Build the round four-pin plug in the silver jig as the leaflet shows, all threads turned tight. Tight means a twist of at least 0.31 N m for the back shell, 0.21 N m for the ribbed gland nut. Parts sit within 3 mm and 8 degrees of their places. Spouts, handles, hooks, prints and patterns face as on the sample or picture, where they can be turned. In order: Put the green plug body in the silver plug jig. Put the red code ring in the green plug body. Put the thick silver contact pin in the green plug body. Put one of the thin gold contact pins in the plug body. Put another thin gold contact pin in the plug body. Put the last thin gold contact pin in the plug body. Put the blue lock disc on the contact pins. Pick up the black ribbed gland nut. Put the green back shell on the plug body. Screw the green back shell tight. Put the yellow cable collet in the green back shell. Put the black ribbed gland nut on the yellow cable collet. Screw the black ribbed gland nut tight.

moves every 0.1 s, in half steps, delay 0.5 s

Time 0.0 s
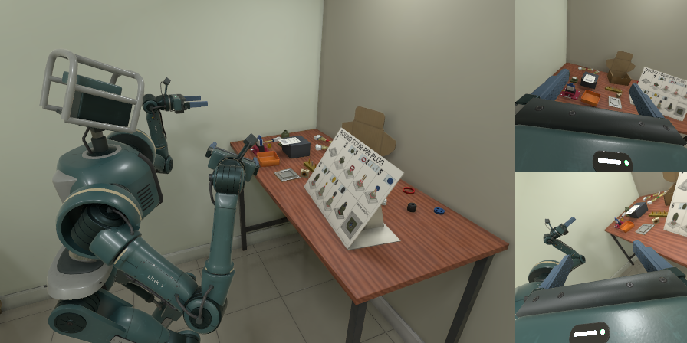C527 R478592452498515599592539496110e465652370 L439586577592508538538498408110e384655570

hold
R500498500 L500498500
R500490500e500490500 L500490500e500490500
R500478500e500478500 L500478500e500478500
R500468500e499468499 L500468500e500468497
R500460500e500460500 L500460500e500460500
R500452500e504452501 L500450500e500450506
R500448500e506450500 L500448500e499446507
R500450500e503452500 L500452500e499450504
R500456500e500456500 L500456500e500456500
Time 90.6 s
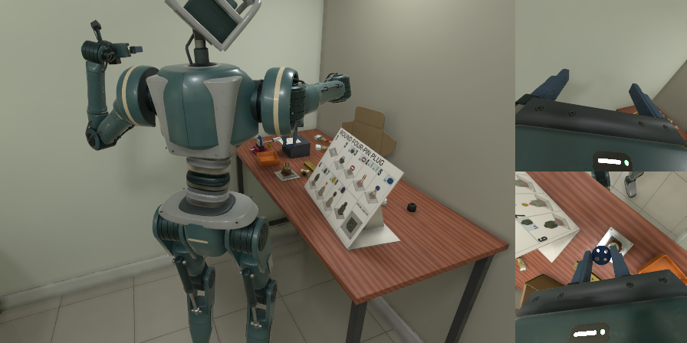C527 R526643561495592462402502518033e562566518 L371532571508508599600498492110e351601519

hold
hold
hold
hold
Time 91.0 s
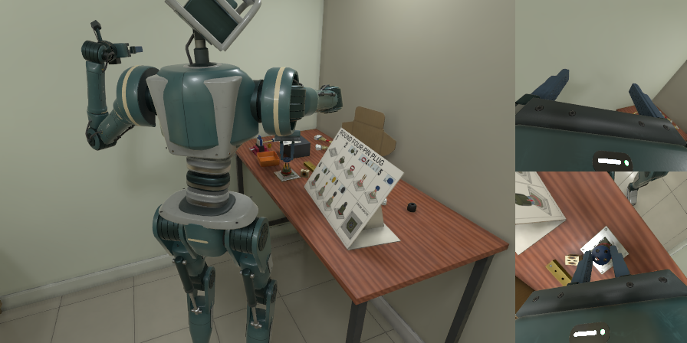C527 R525654562495593462401500512033e558574520 L371532571508508599600498492110e351601519

R499500502498502501500
R499504504
R499508504
R500510500
R500512500
R500512500
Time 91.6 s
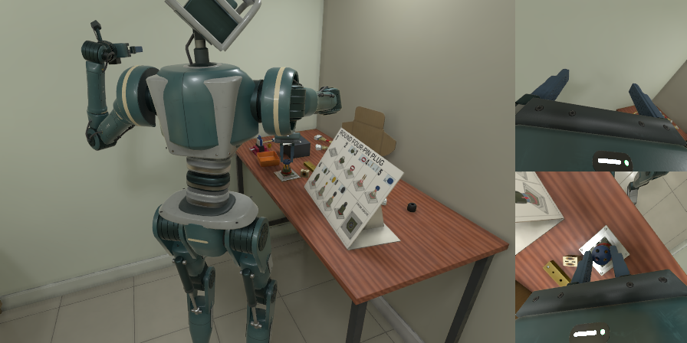C527 R525654562495592462401499512033e558574520 L371532571508508599600498492110e351601519

R500514500
R500512500
R500512500
R500512500
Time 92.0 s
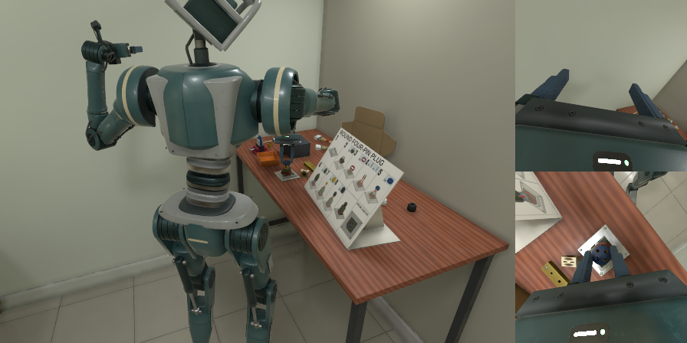C527 R525656562494592461401499513033e557576520 L371532571508507599600498492110e351601519

R500512500
R500508500
R500504500
hold
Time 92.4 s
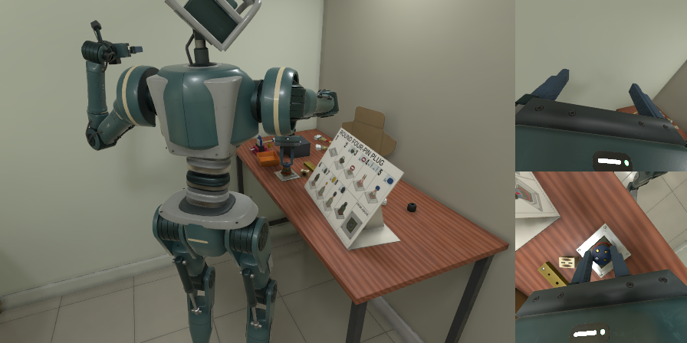C527 R525659562494592461401499513033e556577520 L371532571508508599600498492110e351601519

hold
R500506500
R500508500
R500506500
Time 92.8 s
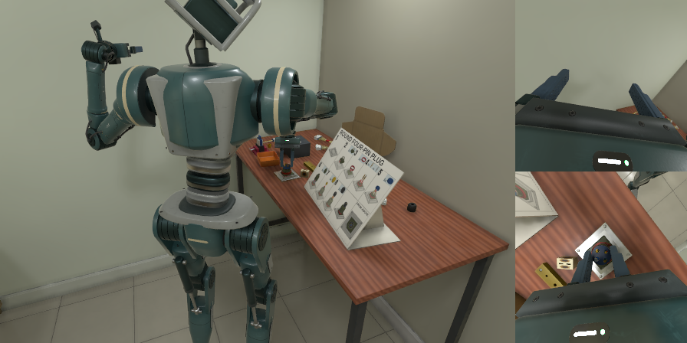C527 R525660562494592461401499513033e555578521 L371532571508508599600498492110e351601519

R500502500500500500513
hold
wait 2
R500496500
R500482500
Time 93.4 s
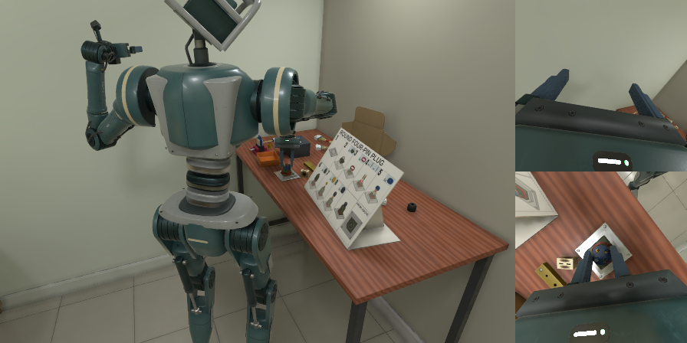C527 R525660562495592461401500513034e555578521 L371532571508508599600498492110e351601519

R504464501
R515442504502504499500
R535430509503508497500
R564436517503514495500
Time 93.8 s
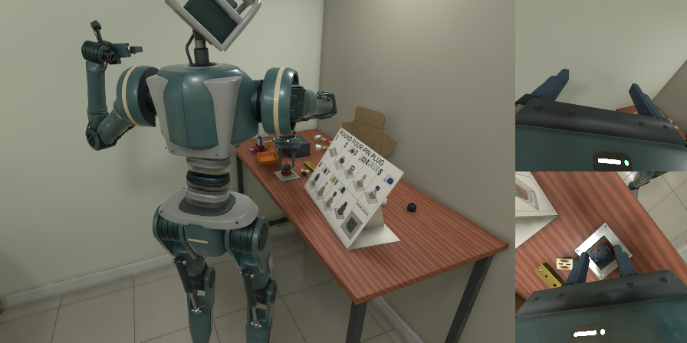C527 R525660562495592461401499513046e555578521 L371532571508508599600498492110e351601519

R589450522504518493500
R604458523504520491500
R605458524506522491500
R604458523506522491500
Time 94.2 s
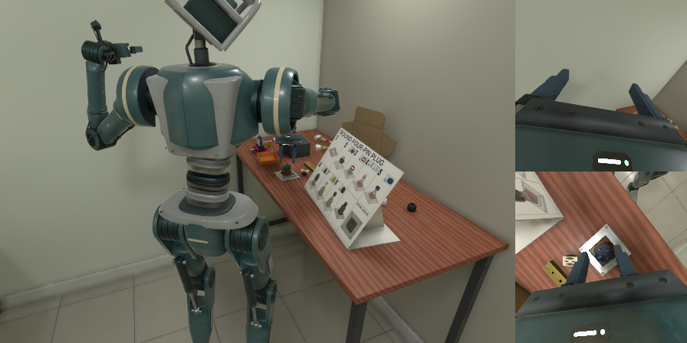C527 R529649563495593463401501515046e560572519 L371532571508508599600498492110e351601519

R604458523506522491500
R606462515506522491500
R607468501506524491500
R606476483509524490500
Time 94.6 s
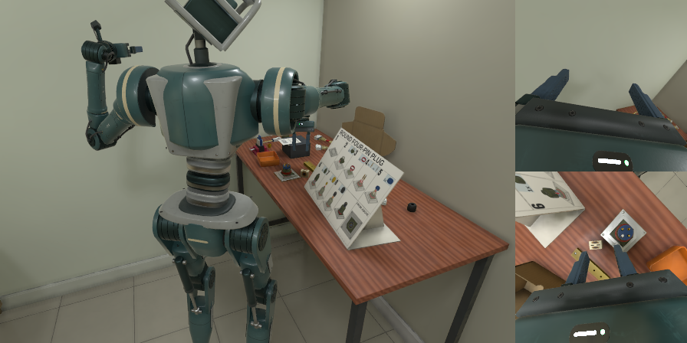C527 R547640568495594466404505528046e566566516 L371532571508508599600498492110e351601519

R604486466508524492500
R600494450506522491500
R596498441506522491500
R593500438508522494500e549488432
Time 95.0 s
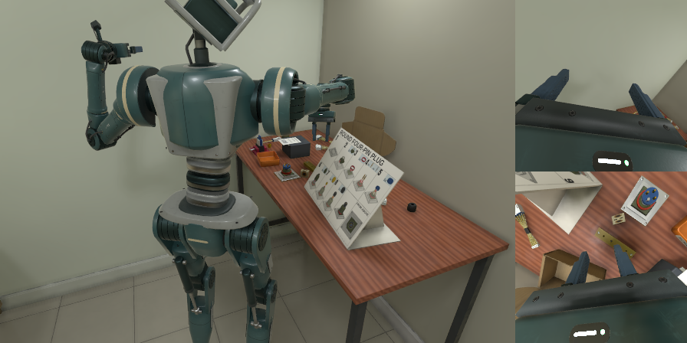C527 R569632572496596471410509544046e569563514 L371532571508508599600498492110e351601519

R594502436507522496500e541490440
R594502436505522495500
R592502435506524493500
R590502433508524494500
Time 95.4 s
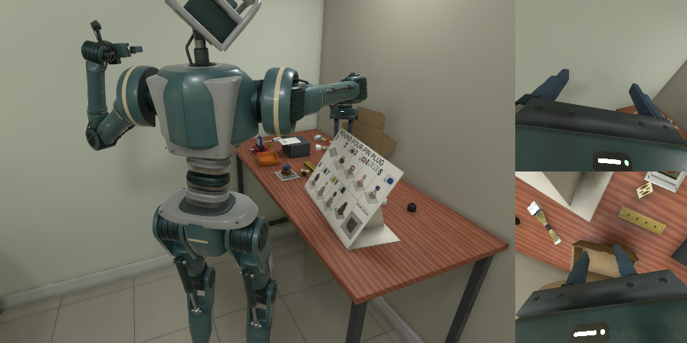C527 R594629562498598478421512561046e579561502 L371532571508508599600498492110e351601519

R585508429508524494500
R573518420507524496500
R558530412507524496500
R541540407507524496500
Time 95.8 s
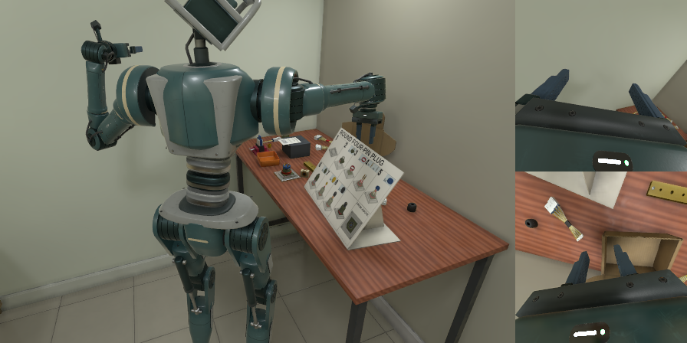C527 R613630548498599483433511574046e587559489 L371532571508508599600498492110e352601519

R526548403507524496500
R516552401507524496500
R513552402507522498500
R513552402507522498500
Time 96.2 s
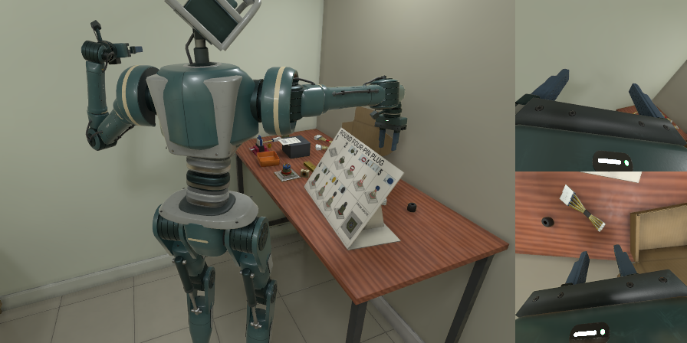C527 R628632534499599489446509584046e592560475 L371532571508508599600498492110e352601519

R513552402507522498500
R512554406509522498500
R510554416506520500500
R506550446504512501500
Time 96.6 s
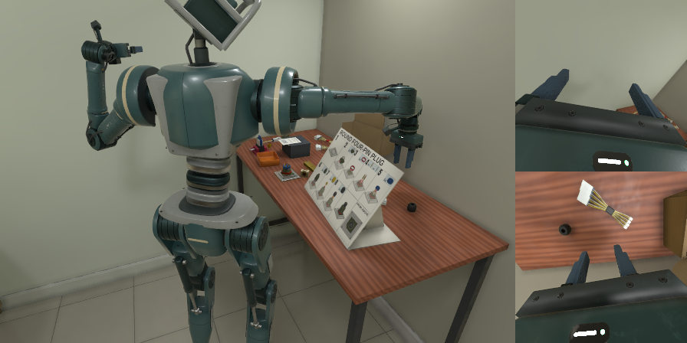C527 R633642513501600494462505592046e594561455 L371532571508508599600498492110e352601519

R505540481
R501524498500500500500
hold
R500500500
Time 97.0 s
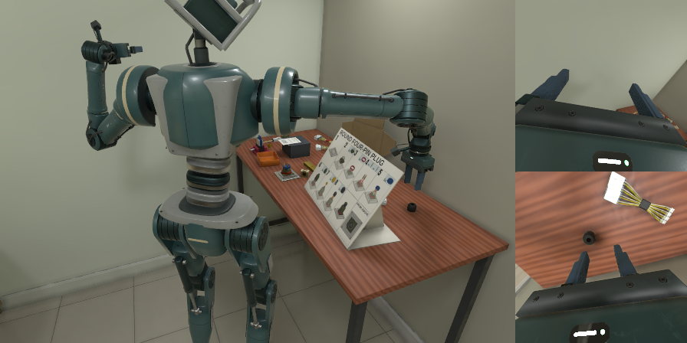C527 R636654493501600500478500598046e593561442 L371532571508508599600498492110e352601519

hold
R499500502
R498510506
R496520509
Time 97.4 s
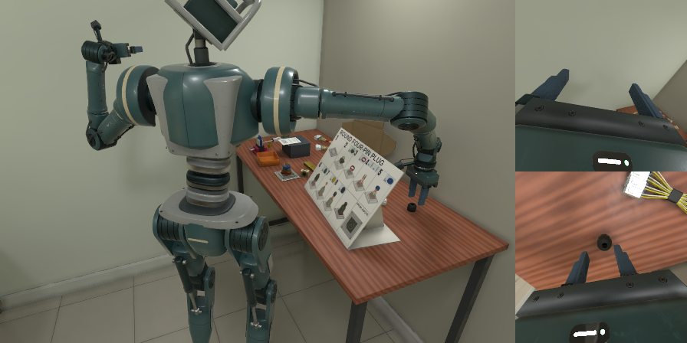C527 R636661488501600501481499598046e593562444 L371532571508508599600498492110e352601519

R496536509
R498546506
R499542504
R499528502
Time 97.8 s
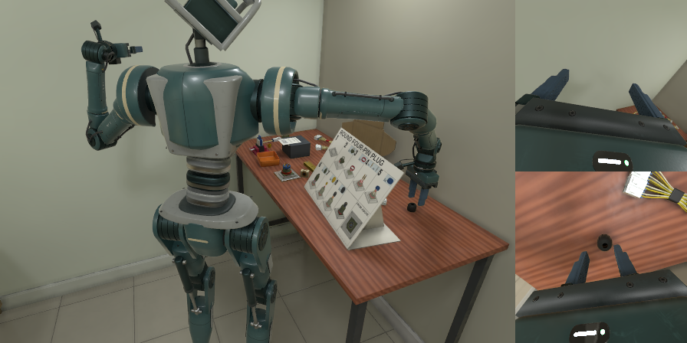C527 R636662489501600501481499598046e593562444 L371532571508508599600498492110e352601519

R500514500
hold
hold
R500500500498500499475
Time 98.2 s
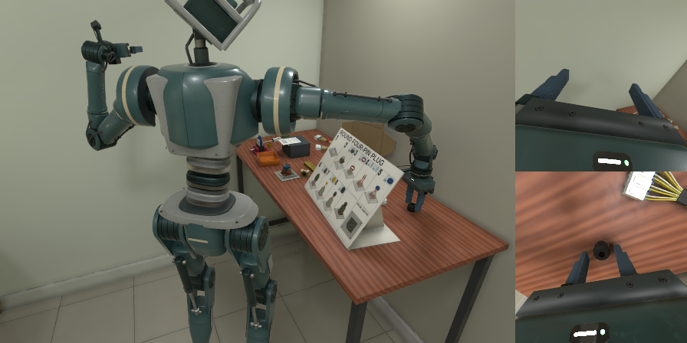C527 R636670490501600501481500598046e594566450 L371532571508508599600498492110e352601519

hold
hold
hold
hold
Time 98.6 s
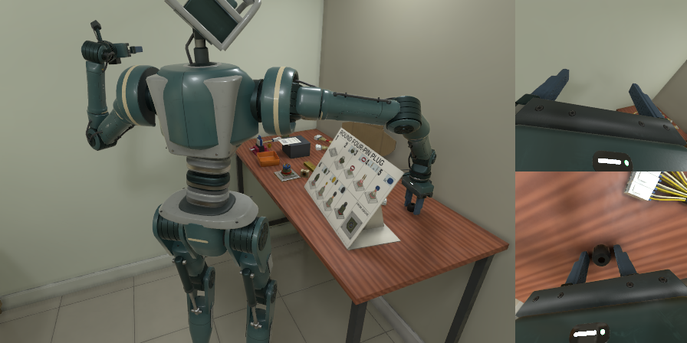C527 R636672490501600501481500598046e594567451 L371532571508508599600498492110e352601519

hold
hold
hold
R500484500
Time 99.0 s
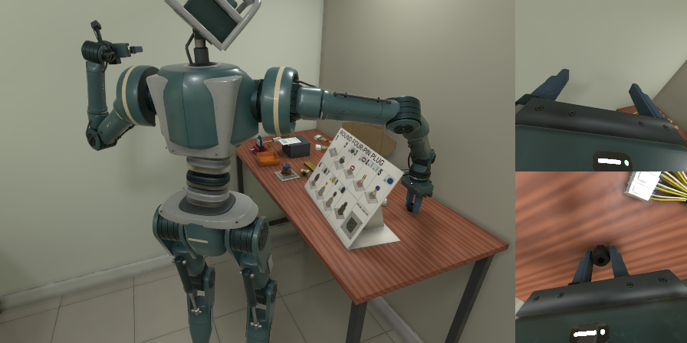C527 R635672490501600500481500598030e594567451 L371532571508508599600498492110e352601519

R500466500
R500438500
R500414500501502502500
R499400498
R499396498499500502500
R499396498
R498396499e489490462
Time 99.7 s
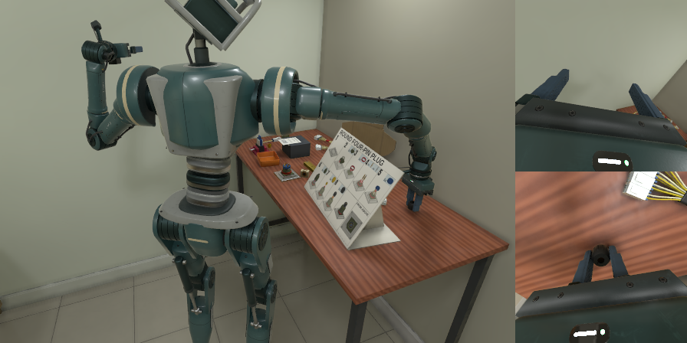C527 R636664490501600500481500598030e594564447 L371532571508508599600498492110e352601519

R498394499e490498466
R498394499e492500475
R498400499e496498484
R500408500499500502500e498496491
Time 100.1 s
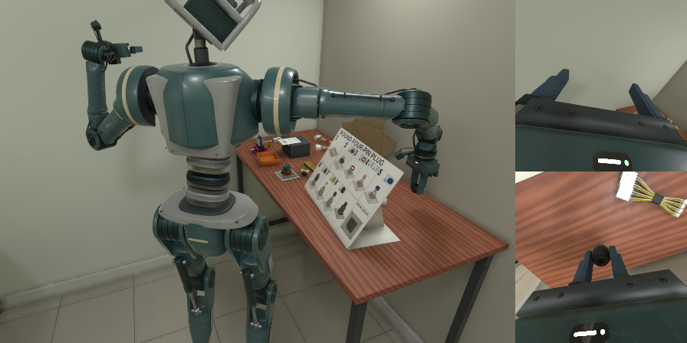C527 R636642490501600500482500598030e592558436 L371532571508508599600498492110e352601519

R500430500
R500456500
R500480500
hold
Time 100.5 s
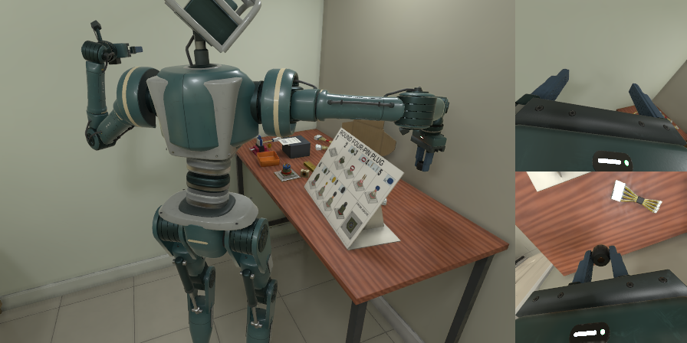C527 R635622490501600500482500598030e590557430 L371532571508508599600498492110e351601519

hold
hold
B501501498
B502502491
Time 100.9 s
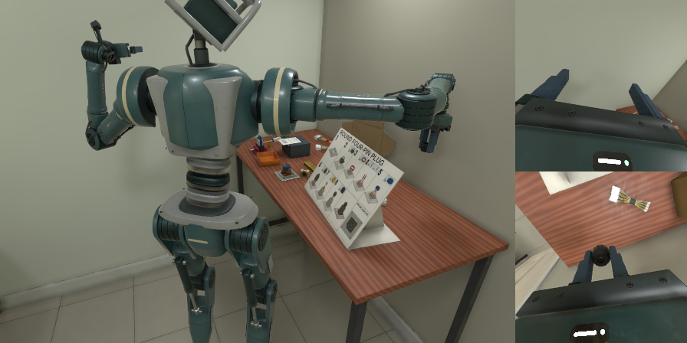C527 R636609490501600500482500598030e590557430 L371532571508508599600498492110e351601519

B505504481
B508507471
B511510462
B514512453
B516514445
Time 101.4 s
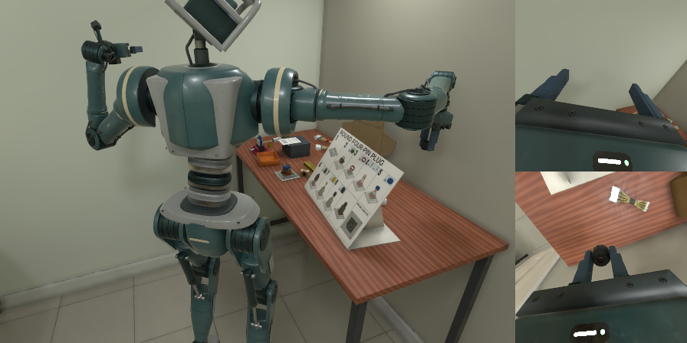C527 R636609489501600500482500598030e589557429 L371532571508507599600498492110e351601520

R500500502 B518515438
B520517432
B522518426
R500500500 B523519422
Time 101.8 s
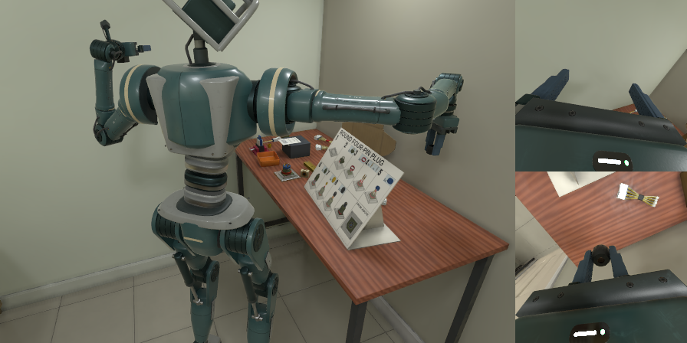C527 R635609474501600500493500600030e583557421 L382532586520508598598498481110e356601537

B524519420
B525519418
B525519418
B524519419
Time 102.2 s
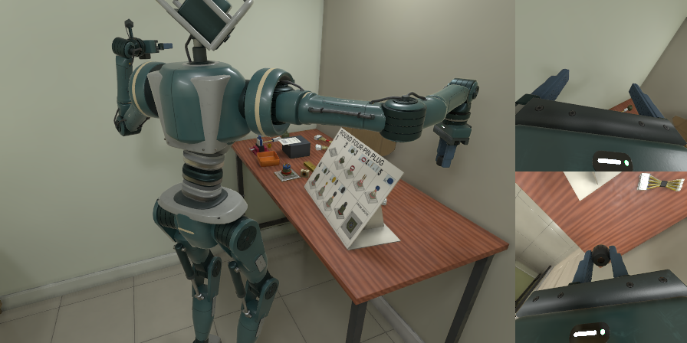C527 R631609449501600500513500599030e569557407 L404532609539508592592498461110e369601565

B523519421
B523518424
B521517429
B519516435
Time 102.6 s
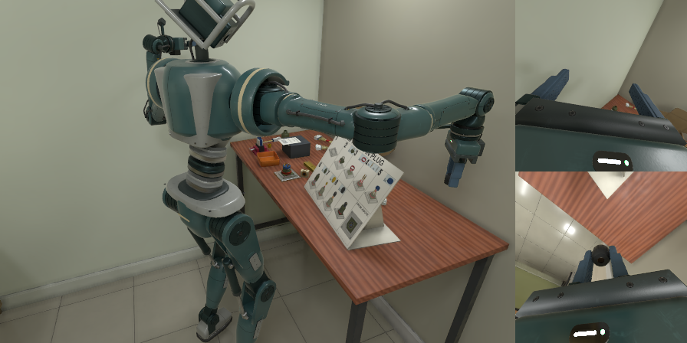C527 R619609420501600500537500593030e548557394 L438532630560508580580498440110e393601596

B517515441
B515513448
B513510457
B510508466
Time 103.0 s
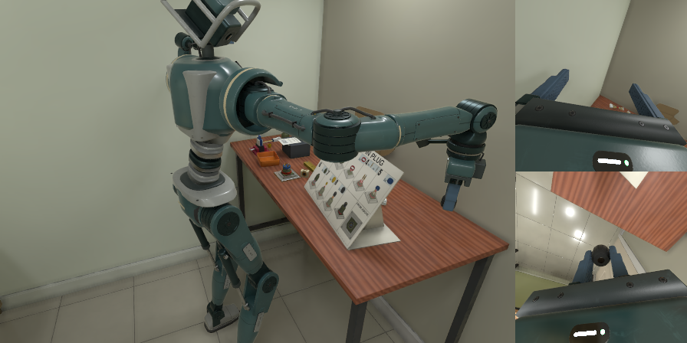C527 R601609397500600500557500582030e527557387 L472532642576508564565498424110e421601619

B507506476
B504504486
hold
hold
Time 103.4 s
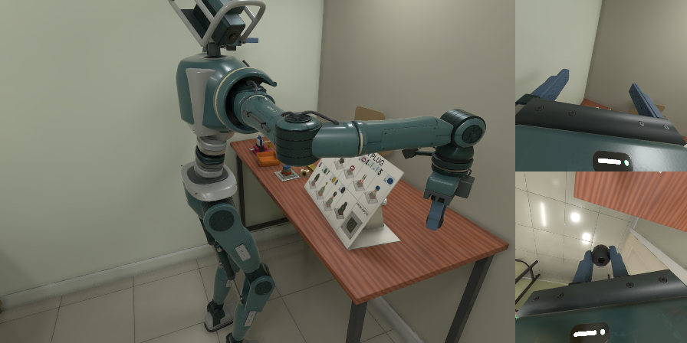C527 R586609383500600500569500572030e511557385 L497532646585508552552498415110e444601631

hold
hold
hold
hold
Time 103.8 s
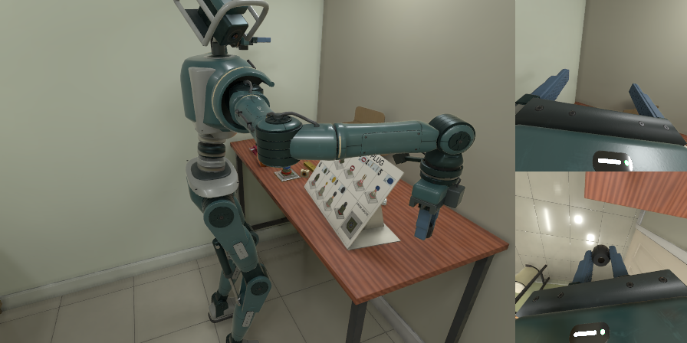C527 R581609379500600500573500569030e506557385 L505532646588508547548498412110e451601634

E508501
E527502
E554504
E584505
E612507
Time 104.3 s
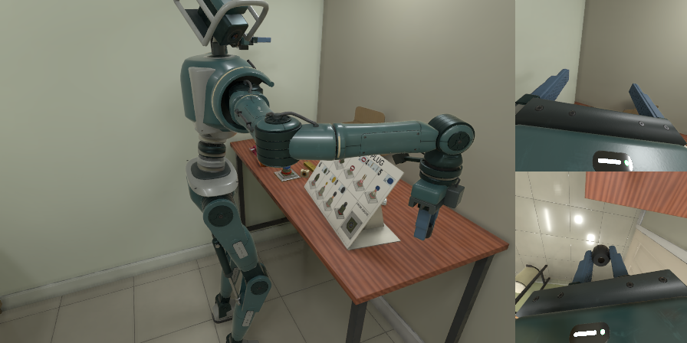C527 R581609379500600500572500569030e507557385 L505532646588508547548498412110e451601634

E636509
E654510
E666510
E671511
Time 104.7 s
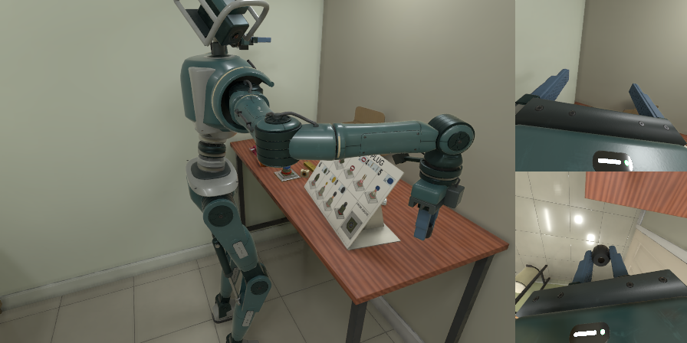C527 R581609379500600500572500569030e507557385 L505532646588508547548498412110e451601634

E668511
E658510
E640509
E617507
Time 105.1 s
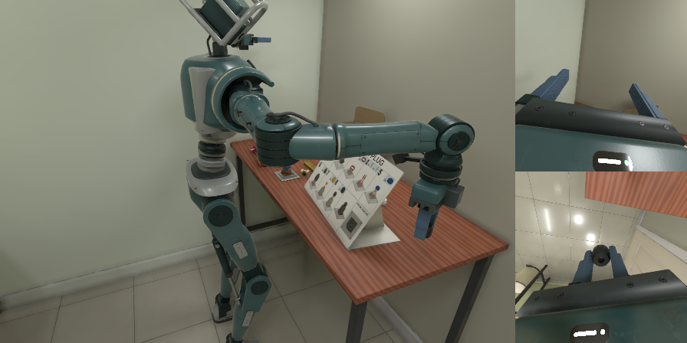C527 R581609379500600500572500569030e507557385 L505532646588508547548498412110e451601634

E589505
E558503
hold
hold
